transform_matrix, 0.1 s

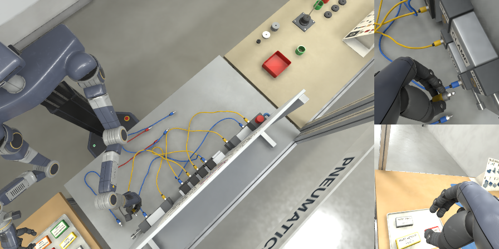R 409 -456 1101, 33 8 -94, 77 -60 21, 28, tips 15 25 124, 24 68 125, 6 68 125, -10 40 66, -21 39 60. L 614 -67 1024, 37 -47 -80, -1 -87 50, 9, tips 13 -34 125, 23 -57 126, 6 -59 125, -10 -43 56, -22 -41 51. Base. Camera 676 224 2173, -17 16 -97, 68 74 0
right matrix: 0.553 0.767 0.325 0.409 0.793 -0.604 0.079 -0.456 0.257 0.215 -0.942 1.101; gripper: 0.028; thumb: 0.015 0.025 0.124; index: 0.024 0.068 0.125; middle: 0.006 0.068 0.125; ring: -0.010 0.040 0.066; little: -0.021 0.039 0.060
left matrix: 0.928 -0.008 0.373 0.614 0.180 -0.867 -0.465 -0.067 0.327 0.499 -0.802 1.024; gripper: 0.009; thumb: 0.013 -0.034 0.125; index: 0.023 -0.057 0.126; middle: 0.006 -0.059 0.125; ring: -0.010 -0.043 0.056; little: -0.022 -0.041 0.051
base: 0.000 0.000 0.000

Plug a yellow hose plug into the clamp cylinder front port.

right matrix: 0.553 0.767 0.325 0.409 0.793 -0.604 0.078 -0.456 0.256 0.215 -0.942 1.101; index: 0.023 0.069 0.125
left matrix: 0.959 -0.005 0.283 0.629 0.137 -0.866 -0.481 -0.063 0.248 0.500 -0.830 1.026; gripper: 0.000; thumb: 0.017 -0.061 0.114; index: 0.021 -0.043 0.121; middle: 0.005 -0.046 0.119; ring: -0.010 -0.044 0.055; little: -0.021 -0.041 0.051
